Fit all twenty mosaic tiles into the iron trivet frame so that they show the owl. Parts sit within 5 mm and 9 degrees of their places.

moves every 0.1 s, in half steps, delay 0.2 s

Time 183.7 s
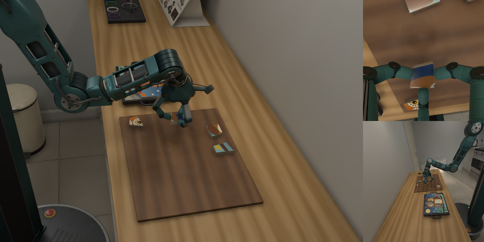C539 R509687490500600500452500412035t500472637i524514636m481511635e439651465

R480502626t500509495i491491493m502498499
R480502626503500499500i490490492m504497498
R480504626t500510494i489489492m504497498
R480506626503502499500i489489492
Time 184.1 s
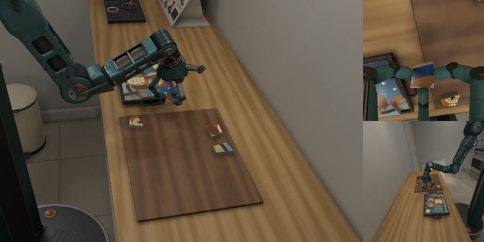C539 R504687517500600499453499412035t500472637i524514636m481511635e440650476

R481506620500504500500i489489491m503497498
R482506606500504500500i489489491m503497498
R486508585503504499500i489489491
R489510561503504499500i490489492m503497499
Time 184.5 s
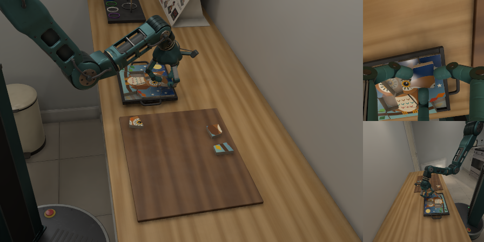C539 R500688543500600499451499413035t500472637i524514636m481511635e442645488

R494510536i490489492m503498499
R499510513t500508495i491490493m500499500
R499510502t500507496i493491494m498500501
Ri492491494m498500501
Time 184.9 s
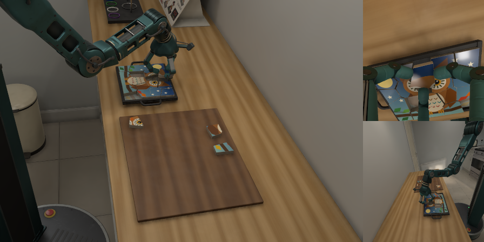C539 R498690554500600500450500414035t500472637i524514636m481511635e442642493

R501504498t500508495i492491494m499499500
Rt500506497i494494496m503498497
R500500500t500505497i495495497m502499497
Ri495495497m501499498
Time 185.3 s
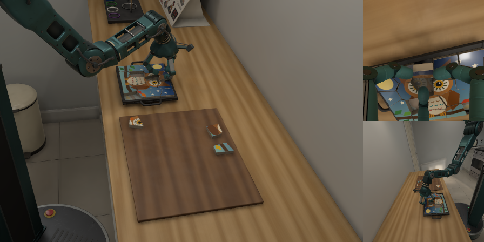C539 R498692554500600500450500414035t500472636i523513636m480512636e442643493

Ri495495497
R500496500499498497500i495495497
R501488498496494495500i495495497
R504484498488486488500i495495497
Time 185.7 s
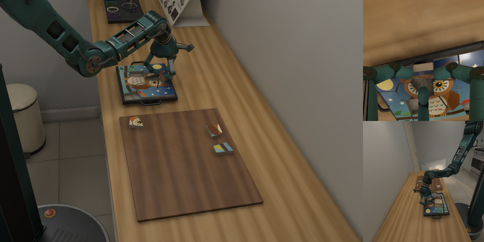C539 R498692555500600500450500414034t500473636i523513636m481511633e442643493

R508480498477474479500t500504499i495497498m502499500
R512478496466458472500t500503500i496498499m503498499
R516474493454442468500t500499503i501501503m499501503
R518474490445432467500t500503502i499499503m501499503
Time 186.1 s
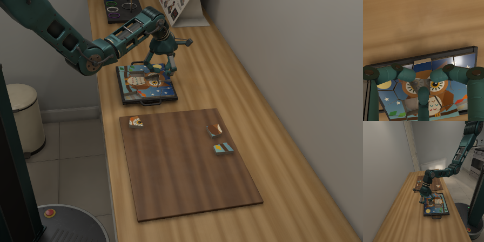C539 R499688554512599490462495407026t500477634i517510633m482510633e441641496

R517474484440426471500t500503502i499499503m501499503
R514480485450436479500t500505501i497498501m503498501
R508490491474464489500t500505500i496498500m504498500
Rt500505500i496497500m504498500
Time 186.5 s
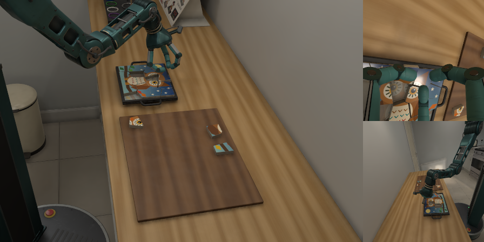C539 R503683551541586469500466406023t500480636i517510636m483510636e440640500

Rt500504500i496497500m504498500
R500500500500500500500t500504500i496497500m504498500
Rt500504500i495497500m504497500
Rt500505500i495497500m504497500
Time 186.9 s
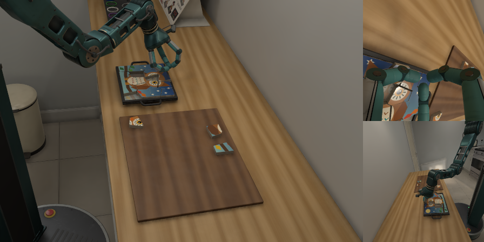C539 R505682550551580467513455411011t500486637i512507637m488507637e439640501

Rt500505500i495497500m504497500
Rt500505500i495497500m504497500
R500500500501498503500t500493500i507504500m495503500
R497502501503496511500t500487501i512507499m489506500
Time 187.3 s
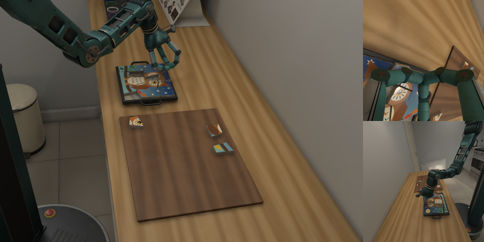C539 R504682550551580467513455412002t500491637i507504637m492505637e439640501

R495502501506490520500t500482500i516509498m485509499
R493506500511484532500t500482500i517510500m483510500
R488510500515476544500t500487500i513507501m487507501
R486514501522468556500i508505502
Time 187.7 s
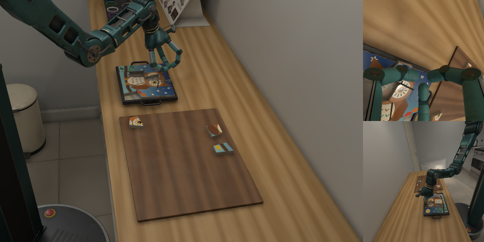C539 R504682550546584471519458411022t500480638i516509636m484509637e441639501

R485514502526466558500
R486514503525468551500
R489514503519478535500
R493516500510488518500
